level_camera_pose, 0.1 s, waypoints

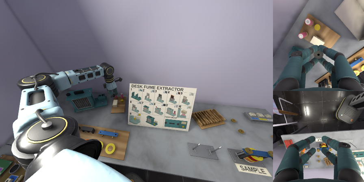R 625 306 -68, 0 100 0, -98 0 20, 15, tips 19 -16 131, 19 16 131, -19 16 131, -19 -15 131. L -181 494 504, 0 100 1, 55 1 -84, 0, tips 19 6 131, 19 -7 130, -19 -6 131, -19 6 131. Base. Head 36 42. Camera 629, 0 67 74, 100 0 0
R656577233500600500402500520015t500500500i500500500m500500500r500500500 L455623376500600501555501416000t500500500i500500500m500500500r500500500 B500500500 E500500

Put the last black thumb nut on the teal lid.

R656577233500600500402500521015i500501500r500499500 L445617377500600500586500449000t500495497i500509496m500509495r500491495 E498500
